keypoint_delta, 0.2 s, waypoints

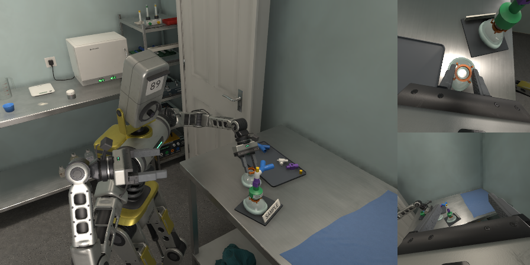R -125 515 723, 96 8 26, 26 -7 -96, 110. L 216 901 1197, 24 82 -52, -91 0 -42, 38. Base. Camera 981, -1 51 86, 100 3 0

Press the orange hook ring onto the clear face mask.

R500500500 L500512500509500504491500496
